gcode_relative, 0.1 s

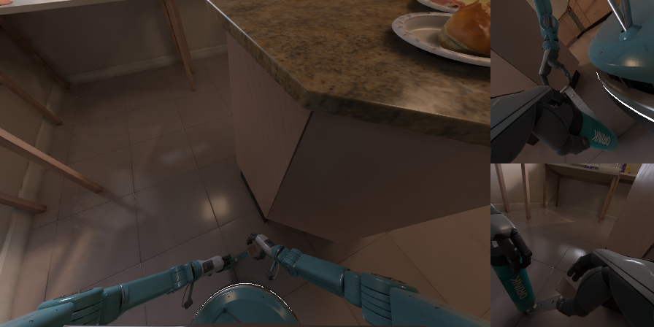R 360 -34 216, -19 45 -88, 92 38 0, 46, tips 15 17 124, 24 77 125, 7 77 125. L 302 108 198, 8 -16 -98, -41 89 -18, 48, tips 16 -13 124, 24 -75 125, 6 -76 125. Base. Head 0 57. Camera 287 0 1052, 54 0 -84, 0 -100 0

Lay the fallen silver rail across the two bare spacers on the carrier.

T1 G91 G1 X-0.6 Y1.6 Z-3.2 A0.0 B0.0 C0.0 S45.7
T2 G91 G1 X0.0 Y0.0 Z0.0 A0.0 B0.0 C0.0 S32.4
